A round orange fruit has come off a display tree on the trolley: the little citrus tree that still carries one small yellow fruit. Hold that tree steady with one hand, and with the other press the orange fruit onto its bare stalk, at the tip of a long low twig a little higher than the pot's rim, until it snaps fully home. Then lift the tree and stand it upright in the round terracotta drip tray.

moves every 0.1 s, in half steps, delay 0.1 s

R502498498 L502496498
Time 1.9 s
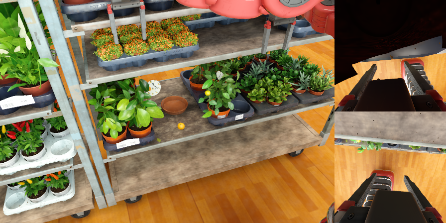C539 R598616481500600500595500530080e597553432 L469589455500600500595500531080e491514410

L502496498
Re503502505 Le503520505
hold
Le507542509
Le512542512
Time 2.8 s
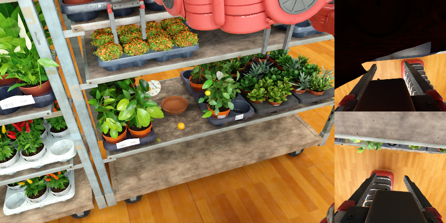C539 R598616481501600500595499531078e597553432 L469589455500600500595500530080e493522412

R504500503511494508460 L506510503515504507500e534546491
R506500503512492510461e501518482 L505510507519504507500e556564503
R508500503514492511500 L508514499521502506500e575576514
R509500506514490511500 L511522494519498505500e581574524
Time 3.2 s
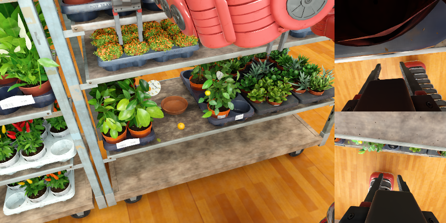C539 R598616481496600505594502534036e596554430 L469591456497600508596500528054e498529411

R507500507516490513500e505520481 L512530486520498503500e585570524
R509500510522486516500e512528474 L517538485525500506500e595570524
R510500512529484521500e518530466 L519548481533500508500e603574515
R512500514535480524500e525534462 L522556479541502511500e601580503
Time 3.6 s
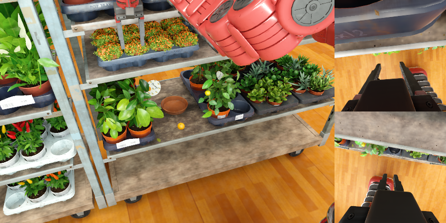C539 R598617483488598513592506540018e597557427 L470595455495598521596499528054e511540414

R514500512536478526500e533540461 L522558477544502513500e593584489
R514500512536478526500e536538463 L519558481546502516500e581586475
R514498514538478527500e538534466 L517556483546502516500e569588463
R512498512538478527500e544538469 L517554485546502516500e561590451
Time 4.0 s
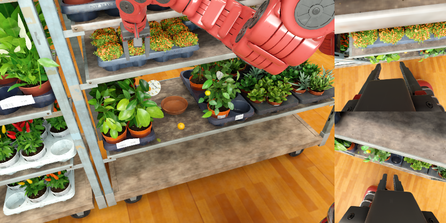C539 R600617485472592528585510551018e601563421 L473604453490589544596497527054e526552413

R514496514538478527500e549544472 L517550485548502516500e554590444
R514498511538478527500e555552475 L517548483548502516500e551592438
R514494512538478527500e558552481 L519550483548502516500e547592435
R514494511538478527500e555548485 L517546483550502516500e541592434
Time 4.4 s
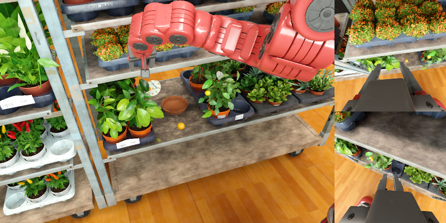C539 R602617487455579541577510563018e609569416 L476613451485574565597498524054e534566405

R512492510538478527500e554546493 L517544485550502514500e537590435
R513494508538478529500e555548497 L519542485546502514500e530586440
R511492508538478529500 L516536487543502511500e525574449
R511494506536478528500 L514526488533500510500
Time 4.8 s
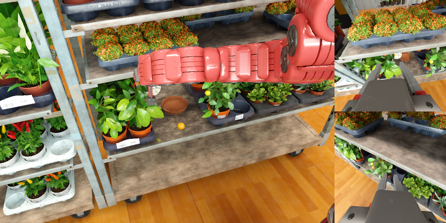C539 R604617489440563549567507574018e617577414 L478620448481554582597500523054e540580395

R511492506534478526500 L511514494523500506500
R511490506529482521500 L507506495
R508492503522486516500
R506494501514492511500
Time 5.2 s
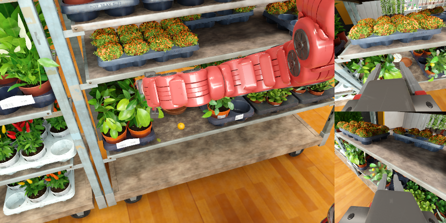C539 R605616490427546551558502581018e624582416 L480623447479543588597500523054e543587390

L500498498
hold
hold
hold
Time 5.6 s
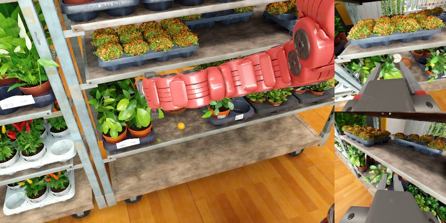C539 R605616490424541551556500583018e626584417 L480623447479543588597500523054e543587390

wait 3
R503496496 L503496496
hold
R503496496
L502498498
hold
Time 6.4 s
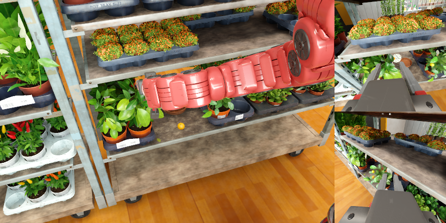C539 R606616490424541551556500583018e627584417 L480623447479543588597500523054e543587390

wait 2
R500504498 L500504498
R500510498e500512502 L500510498e496514499
R502520498e500522502 L500520498e496524499
R502528498e500534502 L500528498e498534500
R502538498e500542502 L502536498e498542500
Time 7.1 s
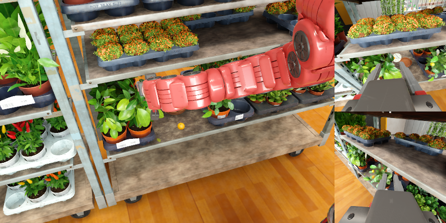C539 R606617490424541551556500583018e627585417 L480625447479543588597500523054e543589390

R500546498e500550500 L502546498e498550500
R500554498e500556500 L502554498e498556500
R500562498e502562500 L500562498e498562498
R500568498e502564500 L500568500e496566497
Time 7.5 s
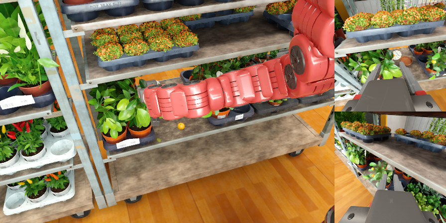C539 R606624490424541551556500583018e627592417 L480632447480543588597500523054e543596390

R500564498e502562500 L500564500e498562498
R502558498e502558500 L502558498e498558500
R502554498e502556502 L502554498e498556500
R502550498e500554502 L500550498e498554500
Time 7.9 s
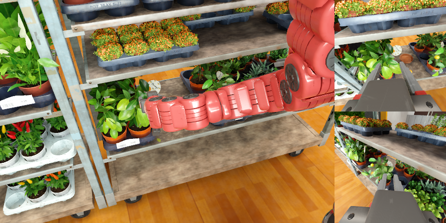C539 R606635490424541551556500583018e627602417 L480642447480543588597500523054e543605390

R502552498e500554502 L500552498e498556500
R500554500e500556502 L500554498e498556500
R500554500e500556502 L502554498e498556500
R500552498e500556500 L502552498e498556500
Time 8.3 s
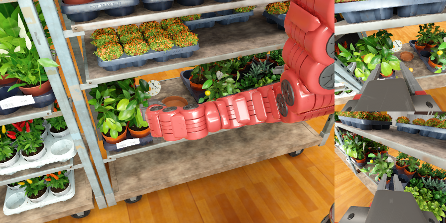C539 R606643490424541551556500583018e627610417 L480650447479543588597500523054e543613390

R502550498e500554500 L500552498e498554500
R500550498e500554500 L500552498e498554500
R500548498e500552502 L500548498e498552502
R500550498e500554502 L500548498e498554502
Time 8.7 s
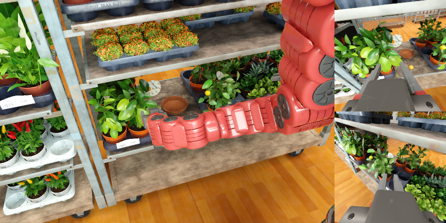C539 R606651490424541551556500583018e627618417 L480659447479543588597500523054e543622390

R502554498e500556502 L500552498e498556502
R502556498e500558502 L502556500e498558500
R500556500e500558502 L502556500e498558500
R500554500e500558500 L502554500e498558500
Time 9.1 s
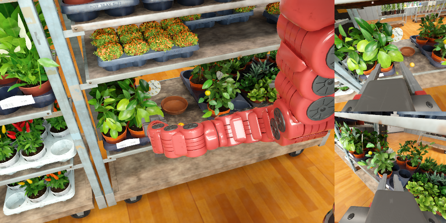C539 R606660490424541551556500583018e627627417 L480667447479543588597500523054e543630390

R500554498e500558500 L500554498e498558500
R500554498e500558500 L500554498e498558500
R500554498e500556502 L500554498e498558500
R500554498e500556502 L500554498e498556500
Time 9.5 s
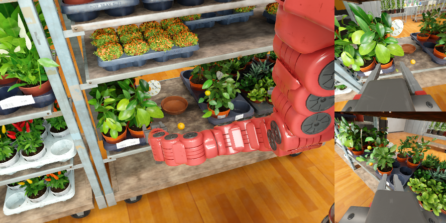C539 R606668490424541551556500583018e627636417 L480676447479543588597500523054e543639390

R502552498e500556502 L502552498e498556500
R502556498e502558500 L502556498e498558500
R502552500e500556502 L502552498e498556500
R500554500e500556502 L500554500e498556500
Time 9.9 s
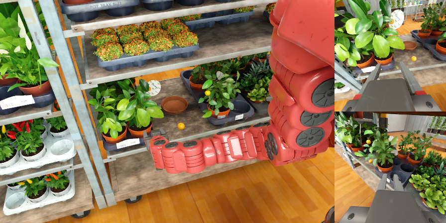C539 R606677490424541551556500583018e627644417 L480685447479543588597500523054e543648390

R500552500e500556502 L500552500e498556502
R500556498e500558500 L500554500e498558500
R500556498e500558500 L500556498e498558500
R500554498e500556500 L500552498e498556500
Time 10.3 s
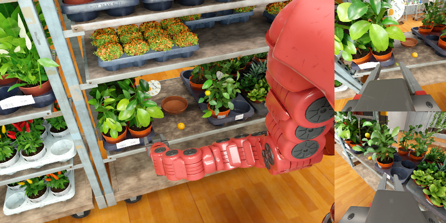C539 R606686490424541551556500583018e627653417 L480693447479543588597500523054e543656390

R500552498e500556500 L500552498e498556500
R502552498e500554502 L502552498e498554502
R500554498e500556502 L502554498e498556500
R500552500e500556502 L502552498e498556500
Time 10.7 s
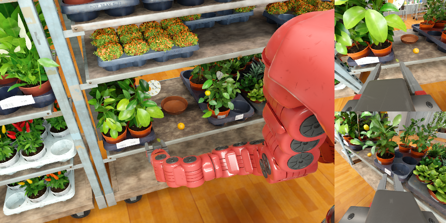C539 R606694490424541551556500583018e627661417 L480702447479543588597500523054e543665390

R500554500e500558500 L500554500e498558500
R500554500e500558502 L500554500e498558500
R502556498e500558500 L500556500e498558500
R502554498e500556502 L500554498e498556500
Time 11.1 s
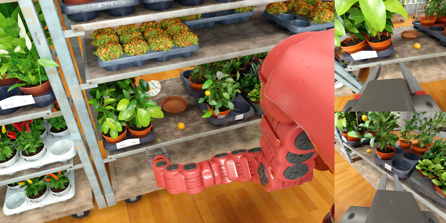C539 R606703490424541551556500583018e627670417 L480710447479543588597500523054e543673390

R502550498e500554502 L500550498e498554502
R500546500e498552502 L500546498e500552502
R500538500e498548502 L502538500e499548504
R500530500e498538502 L502530500e500538502
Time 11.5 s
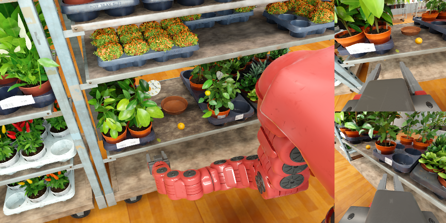C539 R606711490424541551556500583018e627678417 L480719447479543588597500523054e543682390

R500522498e500528500 L502520500e498528502
Le498516500
hold
hold
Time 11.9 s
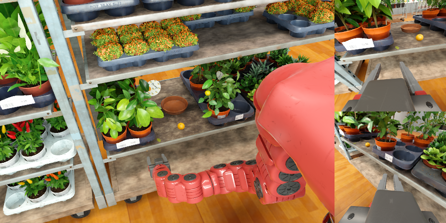C539 R606715490424541551556500583018e627683417 L480723447479543588597500523054e543687390

hold
hold
R500500500 L500502498
R500506500e500508502 L500508498e498510500
R500518500e500520502 L500518500e498520502
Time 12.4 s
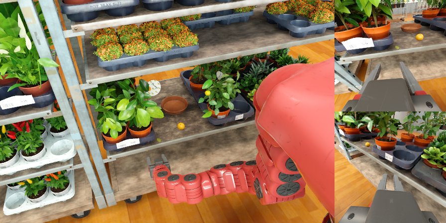C539 R606716490424541551556500583018e627684417 L480723447479543588597500523054e543687390

R500532498e500534500 L500530500e498534502
R500546498e500546500 L500544500e498546500
R500558498e502556500 L502556500e498556498
R500564500e502560500 L502564498e498560498
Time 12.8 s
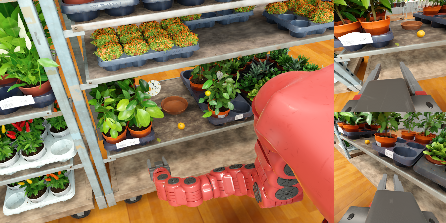C539 R606721490424541551556500583018e627688417 L480728447479543588597500523054e543691390

R502562500e502560500 L500562498e498560498
R502558498e502558500 L500558498e498560500
R502554498e500558500 L500556498e498558500
R500556498e500558500 L500556500e498560500
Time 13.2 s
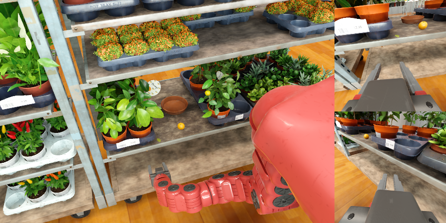C539 R606731490424541551556500583018e627697417 L480738447479543588597500523054e543700390

R500554500e500558500 L500556500e498558500
R500552500e500556500 L500552500e498556500
R500550500e500554500 L500552498e498554500
R500550498e500554500 L500550498e498554500
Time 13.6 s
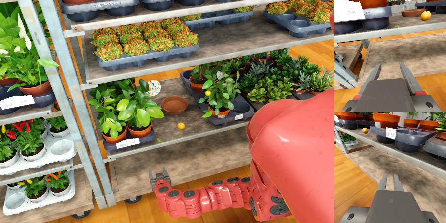C539 R606739490424541551556500583018e627706417 L480747447479543588597500523054e543709390

R500554498e500556500 L502554498e498556500
R500554498e500556502 L502552500e498556500
R500554500e500556502 L502554500e498556500
R502550500e500554502 L500550500e498554502
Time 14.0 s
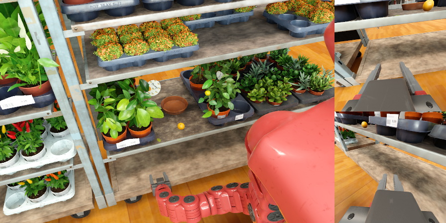C539 R606748490424541551556500583018e627714417 L480755447480543588597500523054e543717390

R502554500e500556502 L500554498e498556500
R500554500e500556500 L500552498e498556500
R500554498e500556500 L500554500e498556500
R500552498e500554500 L500552500e498556500
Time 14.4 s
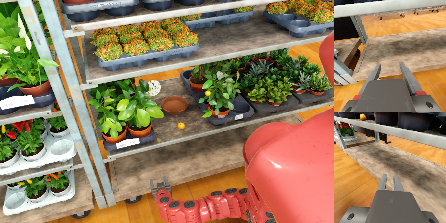C539 R606756490424541551556500583018e627722417 L480764447479543588597500523054e543726390

R500552498e500554500 L500552500e498556500
R500550500e500554502 L500550498e498554500
R500544500e500552502 L500544500e500550502
R500534500e498544502 L502534500e499542504
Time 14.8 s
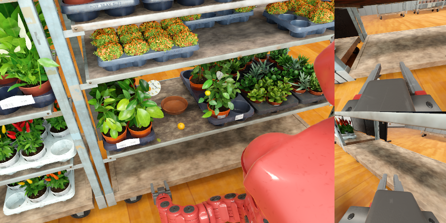C539 R606765490424541551556500583018e627731417 L480772447479543588597500523054e543734390

L502520500
hold
hold
hold
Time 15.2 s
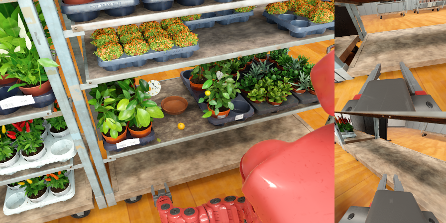C539 R606768490424541551556500583018e627736417 L480776447479543588597500523054e543739390

R498484500500498502500 L507484505502504500500
R496462501500494502500e509494510 L514466511502506500500
R491430505502488502500e526502514 L529438523502512500500
R487402506502484502500e556520515 L539414531502514500500
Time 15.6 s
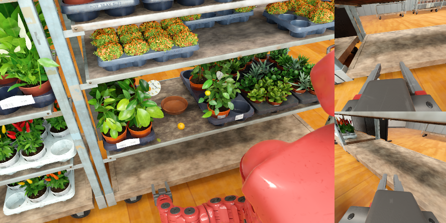C539 R606765490423540550555500584018e627735418 L482773448481542589598500521054e543739390

R483378505502478502500e589528527 L550392539502518500500e512464516
R481358505502474502500e610518545 L560380544502522500500e509462518
R477350502501472504500e617496566 L563370547502522500500e502468514
R477346502501472504500e610470583 L563364549502524500500e495464517
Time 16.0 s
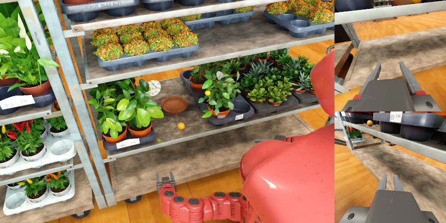C539 R603747492418540542546500589018e637738421 L489758453489542590599500512054e545733393

R480346501501472506500e600450594 L566362552504524499500e487464520
R480346501501472506500e587432602 L564364551504524499500e466482507
R479348505501474504500e578420604 L563368557504522499500e455492503
R474354512501474504500e570410605 L561376563506520501500e450494506
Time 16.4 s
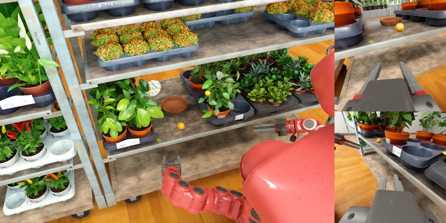C539 R600724492412538530532500595018e653732435 L499737461500541591600500500054e544728396

R457372525503476505500e554410602 L556394580508514501500e457496513
R440394543505480505500e533412597 L549416597512506500500e467504517
R423414562508484503500e506418588 L539438598512500498500e473512514
R415432575508490503500e476426581 L528456586512496498500e480514511
